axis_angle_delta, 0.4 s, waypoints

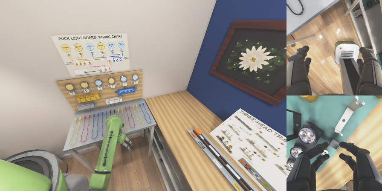R 19 -662 85, 0 0 -100, -93 38 0, 27, tips 18 -22 147, 18 21 147, -18 21 147, -18 -22 147. L 389 243 79, 0 0 -100, 0 -100 0, 126, tips 18 74 147, 18 -74 147, -18 -74 147, -18 74 147. Base. Camera 115 17 772, 77 17 -62, 22 -98 0

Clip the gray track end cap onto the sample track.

right position: 0.0 -0.1 -4.4; rotation: -0.87 0.37 -0.31 0.1; gripper: 2.8; thumb: 0.0 0.0 0.0; index: 0.0 0.1 0.1; middle: 0.0 0.0 0.0; ring: 0.0 0.0 0.0
left position: 0.0 0.0 0.0
base: 0.0 0.0 0.0
